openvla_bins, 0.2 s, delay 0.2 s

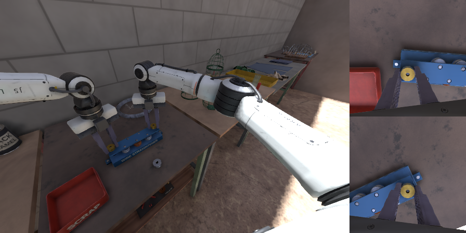R -104 44 570, 0 79 61, 99 -7 8, 29. L -257 122 467, 0 79 61, 60 -49 63, 30. Base. Camera 1308, 0 -79 -61

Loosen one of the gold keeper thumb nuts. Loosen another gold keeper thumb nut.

129 127 129 128 88 97 88 128 128 128 128 89 98 89 128 128 128
